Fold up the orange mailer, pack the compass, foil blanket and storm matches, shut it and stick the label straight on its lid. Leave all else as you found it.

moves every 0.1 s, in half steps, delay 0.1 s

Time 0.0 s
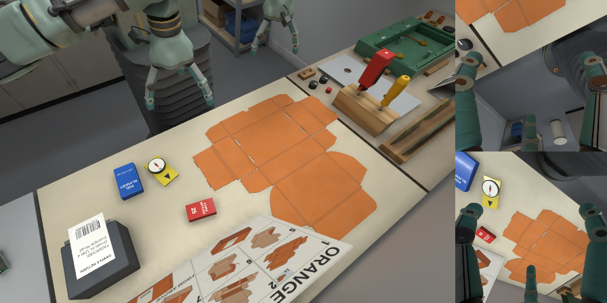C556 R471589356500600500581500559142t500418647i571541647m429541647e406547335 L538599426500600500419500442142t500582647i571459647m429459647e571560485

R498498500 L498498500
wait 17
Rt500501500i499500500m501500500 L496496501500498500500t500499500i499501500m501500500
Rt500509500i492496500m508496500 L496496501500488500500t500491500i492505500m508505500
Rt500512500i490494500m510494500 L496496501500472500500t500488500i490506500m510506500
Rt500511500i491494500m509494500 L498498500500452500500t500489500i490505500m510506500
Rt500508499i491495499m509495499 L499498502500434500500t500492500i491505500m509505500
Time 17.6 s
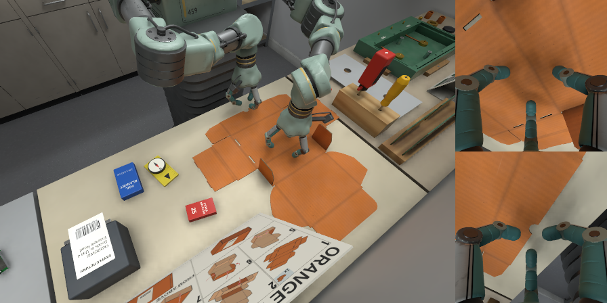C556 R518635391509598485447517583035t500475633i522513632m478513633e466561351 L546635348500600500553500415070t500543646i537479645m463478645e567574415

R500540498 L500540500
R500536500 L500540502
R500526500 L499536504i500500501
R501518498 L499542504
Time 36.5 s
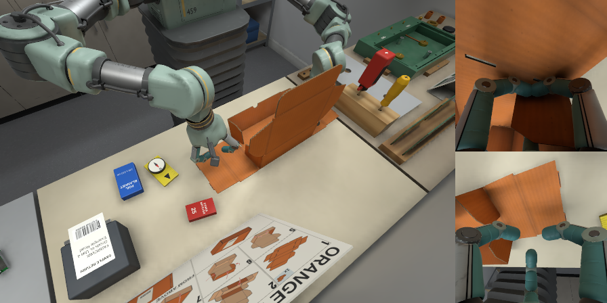C556 R490624331519597514403516521035t500474632i522512632m478513632e413554343 L561642367487597478599513499001t500508628i506498628m490493630e592591446

R466572461501480494500
R480564476
R491544490
hold
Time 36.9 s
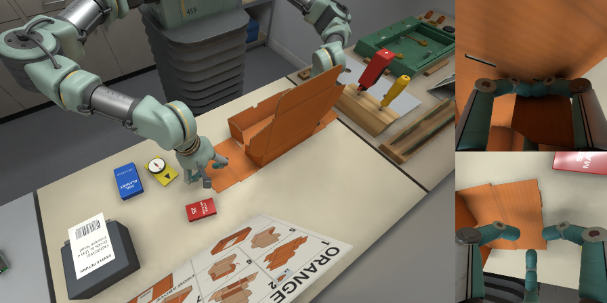C556 R485633326520597517403518513035t500474632i522512632m478513632e411559343 L561642367487597478599513499001t500508628i506498628m490493630e592591446

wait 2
R502500500
hold
R502510500
R502530500
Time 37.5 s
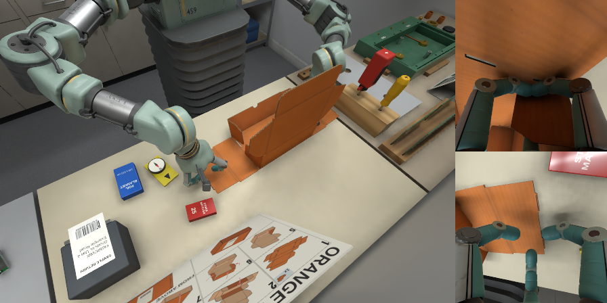C556 R485635326520597516403518513035t500474632i522512632m478513632e411561343 L561642367487597478599513499001t500508628i506498628m490493630e592591446

R505540503
R509538504
R514524507
R516512508
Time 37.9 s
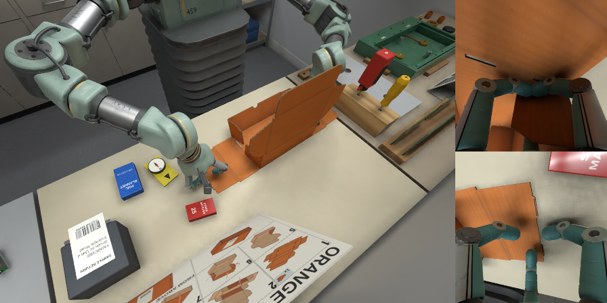C556 R486641326520597516403518512035t500474632i522512632m478513632e412564343 L561642367487597478599513499001t500508628i506498628m490493630e592591446

R517506510i501501501
R515504511
R513502511i501500502
R511500510
